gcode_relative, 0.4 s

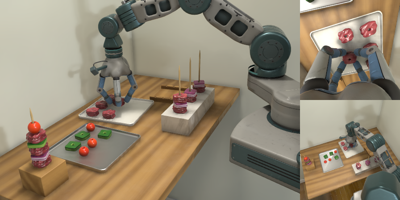R 619 185 47, 0 0 -100, 80 -60 0, 36, tips 0 -28 157, 29 0 158, 0 27 157, -29 0 157. Base. Camera -252 828 507, 68 -62 -40, -69 -72 -5

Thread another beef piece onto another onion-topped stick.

G91 G1 X-47.4 Y-34.2 Z65.4 A-0.2 B0.2 C-1.0 S21.3
M100 (ring) -1.1 0.0 0.6
